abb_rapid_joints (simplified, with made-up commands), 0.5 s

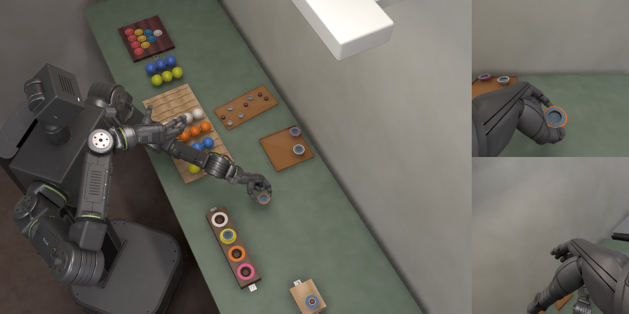R joints 118 29 -68 129 -116 63 -26, 346 112 585, 2 96 -28, 100 -3 -4, 81, tips 13 -10 103, 18 89 104, 3 90 105, -11 90 102, -24 88 86. L joints 10 15 -14 104 -8 -60 89, 589 207 82, 56 -42 -71, -60 -80 0, 24, tips 13 -13 104, 13 -63 105, 5 -37 58, -8 -34 52, -18 -34 47. Torso joints 818. Base. Camera 844 -605 1729, -21 48 -85, 94 34 -3
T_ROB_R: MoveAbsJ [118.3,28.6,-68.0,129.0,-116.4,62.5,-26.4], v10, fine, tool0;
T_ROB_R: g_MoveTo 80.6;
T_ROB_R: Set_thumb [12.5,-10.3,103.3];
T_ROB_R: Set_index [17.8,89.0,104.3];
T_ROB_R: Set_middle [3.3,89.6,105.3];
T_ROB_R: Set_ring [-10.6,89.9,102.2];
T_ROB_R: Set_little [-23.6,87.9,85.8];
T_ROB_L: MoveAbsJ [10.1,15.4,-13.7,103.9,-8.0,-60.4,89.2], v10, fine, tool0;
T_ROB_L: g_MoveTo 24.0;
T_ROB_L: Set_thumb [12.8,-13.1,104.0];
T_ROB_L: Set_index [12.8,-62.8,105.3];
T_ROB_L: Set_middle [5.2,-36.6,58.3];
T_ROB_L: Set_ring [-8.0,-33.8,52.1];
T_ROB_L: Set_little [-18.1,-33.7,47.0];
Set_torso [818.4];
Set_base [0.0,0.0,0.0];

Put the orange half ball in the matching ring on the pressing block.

T_ROB_L: MoveAbsJ [14.2,17.7,-24.9,102.4,8.5,-53.9,76.0], v200, fine, tool0;
T_ROB_L: g_MoveTo 9.2;
T_ROB_L: Set_thumb [13.2,-17.7,103.5];
T_ROB_L: Set_index [13.2,-59.1,105.1];
T_ROB_L: Set_middle [5.2,-36.6,59.0];
T_ROB_L: Set_little [-17.8,-33.2,47.4];
Set_base [0.2,-0.1,0.0];
